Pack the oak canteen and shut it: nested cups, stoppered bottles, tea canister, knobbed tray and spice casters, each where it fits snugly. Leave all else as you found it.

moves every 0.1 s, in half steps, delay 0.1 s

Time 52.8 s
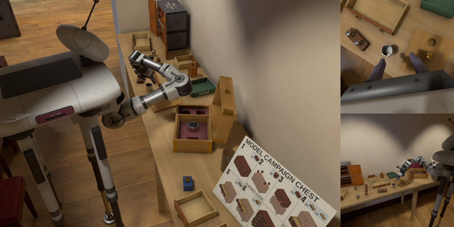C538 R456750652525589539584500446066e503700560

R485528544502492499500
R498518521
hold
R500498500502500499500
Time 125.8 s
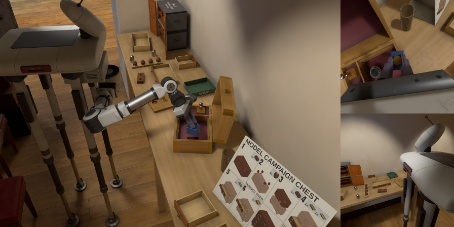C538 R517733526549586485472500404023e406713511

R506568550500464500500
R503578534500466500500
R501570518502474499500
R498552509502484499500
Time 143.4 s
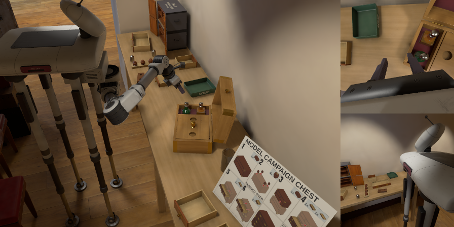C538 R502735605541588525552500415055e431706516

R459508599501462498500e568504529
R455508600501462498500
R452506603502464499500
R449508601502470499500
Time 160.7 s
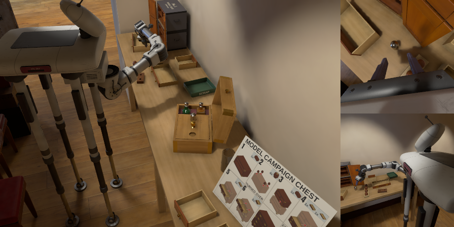C538 R452750771521586547592500460054e473705657

R508544537
R509526516
hold
hold
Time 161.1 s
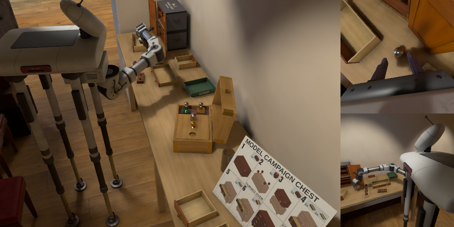C538 R453758778521585548592500460054e468711664

hold
hold
R506514507
R511528516
R514538521
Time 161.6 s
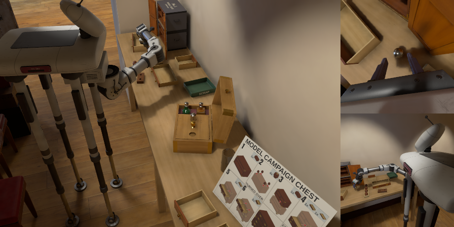C538 R454759779521585548592500460054e468712664

R514538521499500498500
R514534519
R511528516
R505516509
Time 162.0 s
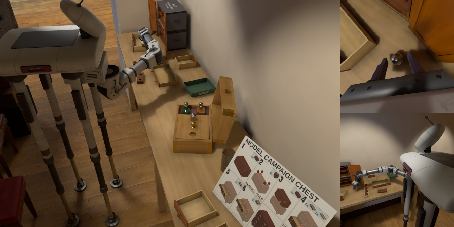C538 R456767783522586547592499460054e465717667

hold
hold
R502500499500500500460
R502500499500500500460
R500500500500500500460
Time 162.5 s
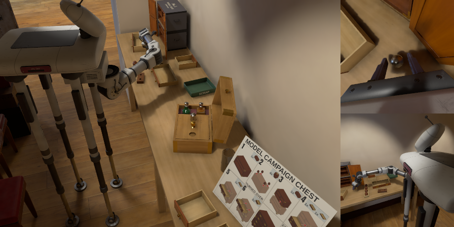C538 R457769784522585547592499460054e465718668

R500498500500500500460
R500500500500500500465
hold
hold
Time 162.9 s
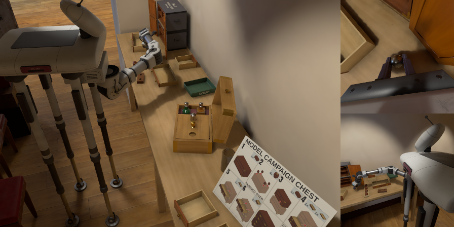C538 R457768784522585547592499460030e465718668

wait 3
R501474496
R501446489
R505422474
R510416454
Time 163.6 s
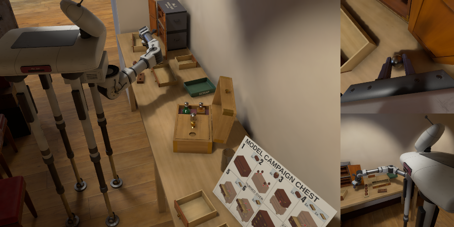C538 R457763783522585547592499460030e465715667

R515428427501506502500
R520450407499512502500
R522470394498514501500
R523480390498512501500
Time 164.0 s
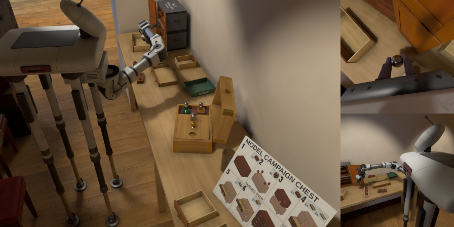C538 R460748768523585547590500456030e474705655

R525484387498512501500
R525486387499512502500e543484409
R523484388499512502500
R523484390499512502500
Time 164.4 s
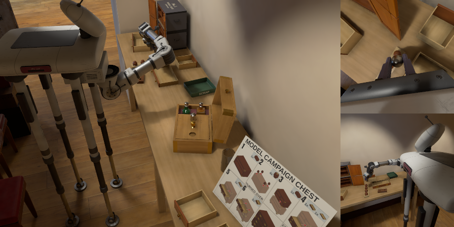C538 R465744744527585544586499449030e484700636

R523486388498512501500
R525486387498512501500
R525484387498512501500
R523484390499512502500
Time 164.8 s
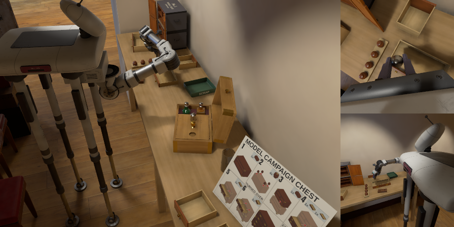C538 R470741720530586542581500441030e490696614

R523484390499512502500
R523484388499512502500e497506391
R523486388498512501500e491510393
R525486389498514501500e484512390
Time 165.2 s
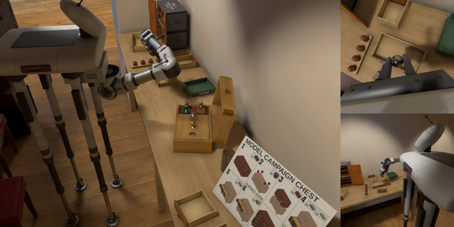C538 R474737696533586538576500435030e490696591

R525486389498514501500e478516390
R525486387499512502500
R525486387499512502500
R525488389499514502500
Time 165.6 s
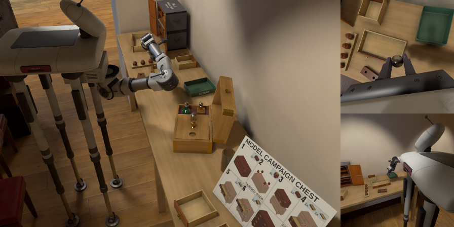C538 R479734672536587534569500428030e485699567

R527490389498514501500
R526490387500514500500
R526490387500514500500e436550404
R527490389499514502500e433548415
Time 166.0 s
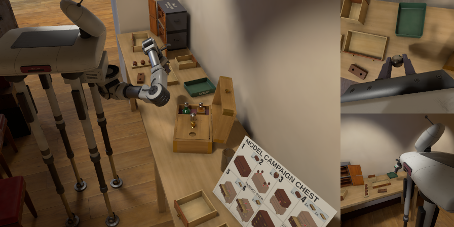C538 R485732648539587530562500421030e473706544

R527492389498516501500e428548422
R527492389500516500500
R529494388500516500500
R529494388499518498500
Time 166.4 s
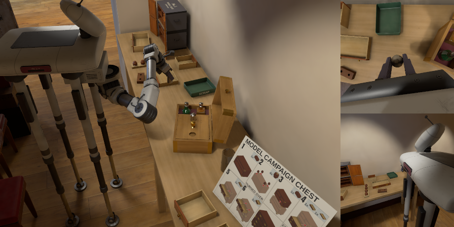C538 R490730624542587526553500415030e458717527

R529496390499518498500
R529498390499518498500e413528458
R531500389500518500500e406510462
R531500388500518500500
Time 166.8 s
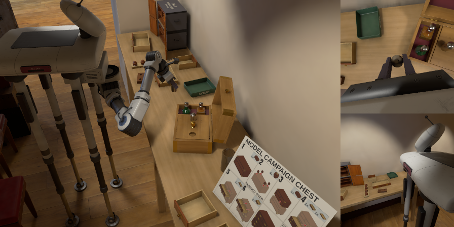C538 R496730600546587520541499409030e440725517

R531500389499520498500
R531502389499520498500
R531504389499520498500
R531504389499520498500
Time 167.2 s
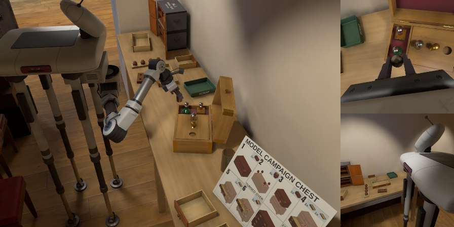C538 R503730576548586514528500404030e424730512

R531504389498520499500
R531504389498520499500
R530506392499524498500
R528514401499524498500
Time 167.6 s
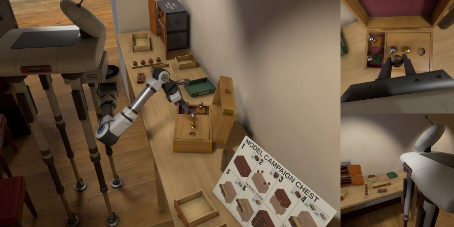C538 R509731552550586506514499401030e417733511

R523536419499516498500
R517556441499508498500
R510560468
R503550489
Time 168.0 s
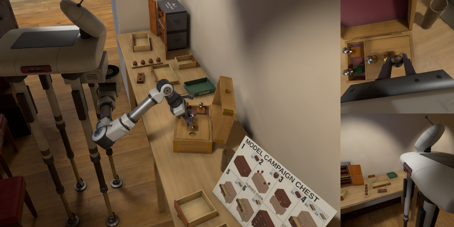C538 R514738534552586500502499400030e412738511

R500528500
hold
hold
hold
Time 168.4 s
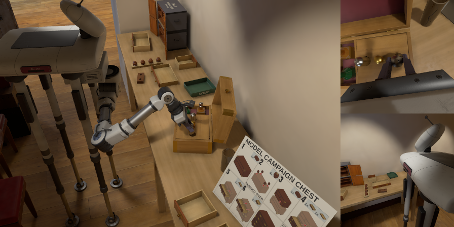C538 R515745532552585500501499400030e410743511

R500500500
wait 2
R502500499
R506502500
R510504499e509506502
R510504497e511508503
R508506498e507506502
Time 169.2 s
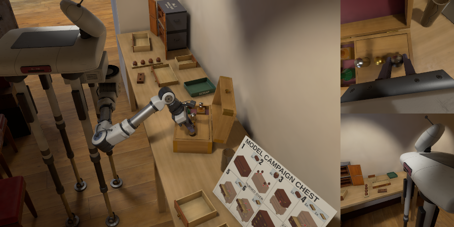C538 R516745532552585500501499400030e411743511

R504508501
R502510501
R500510500
R500510500
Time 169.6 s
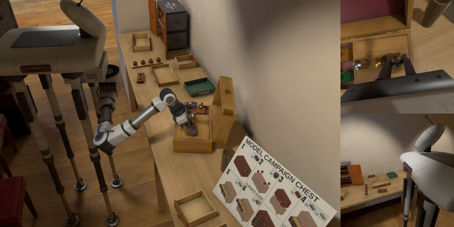C538 R517747532552585500501499400030e412744512

R500510500
R500512500
R500512500
R500508500
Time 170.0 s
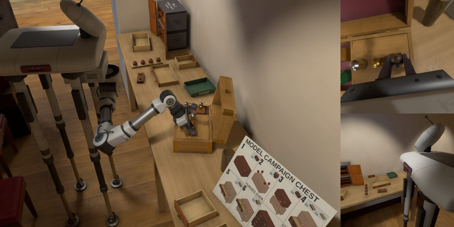C538 R517749532552585500501499400030e412746512

hold
R498500501
hold
hold
R500500500500500500511
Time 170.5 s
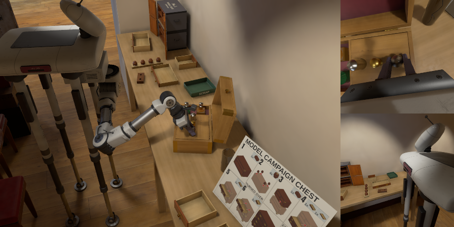C538 R517751532552585500501499400030e411747512

hold
hold
hold
hold
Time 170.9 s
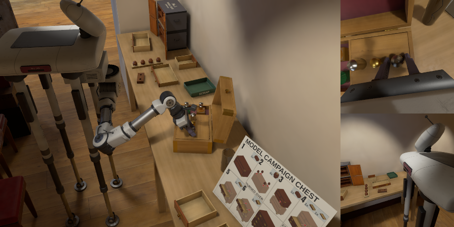C538 R517751532552585500501499400041e411747512

hold
R494478500
R490454501
R490430503
R498416507500502500503
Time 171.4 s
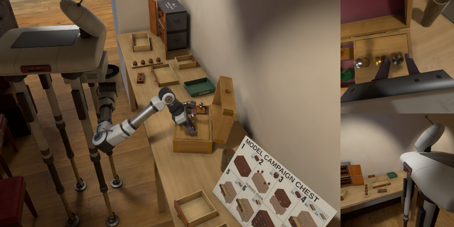C538 R515744532552585500501499400041e411744512

R516410518500504500500
R535412528500504500500
R549418534500504500500
R558422536499506498500
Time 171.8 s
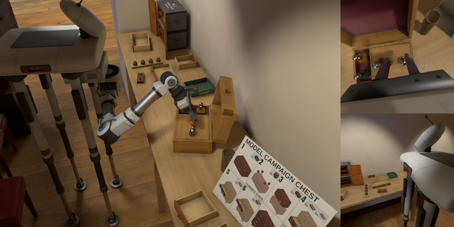C538 R520725536552585499499499400044e419730511

R563428539499506498500
R568432541499506498500
R570436541499506498500
R571438540499504498500
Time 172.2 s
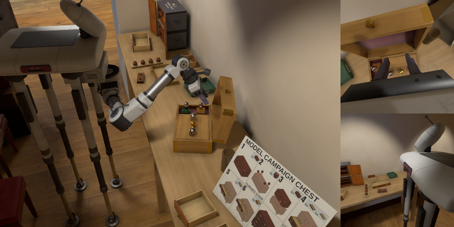C538 R534709545552585496494499400044e435714516

R571444538499504498500
R568454537499504498500
R558474528
R542490517499502498500
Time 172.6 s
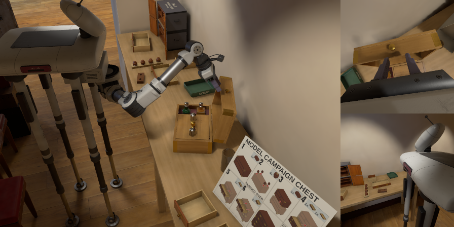C538 R549698553553585495492499400044e449702525

R522500506
hold
hold
hold
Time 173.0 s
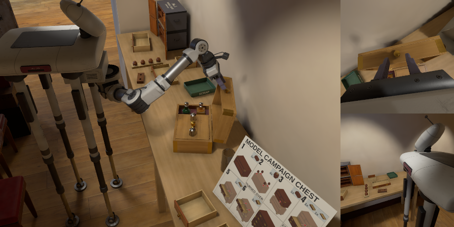C538 R553698555553585494491499400044e454700529

hold
R511518501499500498500e506518498
R521536500
R525540499
R521532500
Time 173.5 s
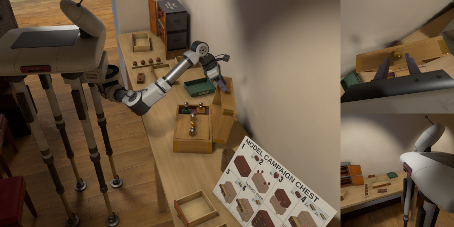C538 R555702555554584494491499400044e455703528

R511520501
hold
hold
R500498500500500500460
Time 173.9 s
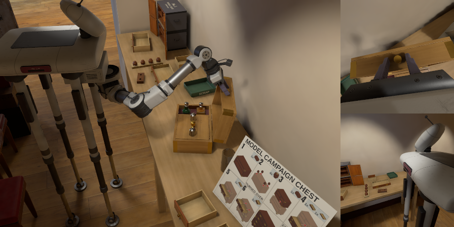C538 R558706555554584494491499400044e456706528

R500500500500500500460
R500500500500500500460
hold
R500500500500500500462
hold
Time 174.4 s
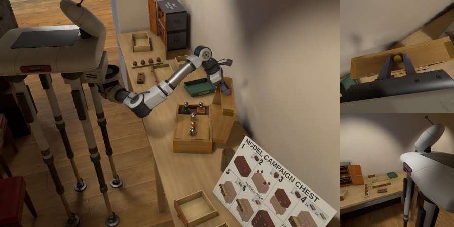C538 R558706555554584494491499400024e456706528

R501500502
hold
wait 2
R487496504
R465492508502500501500
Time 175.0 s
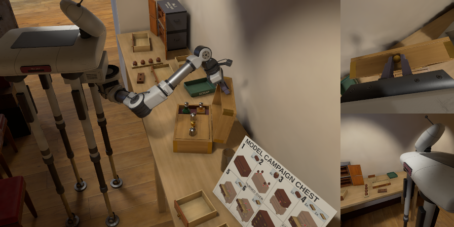C538 R558706554554584494491499400020e456706528

R434488510502500506500
R410490513502498508500
R397498512503498510500
R396508513503498510500
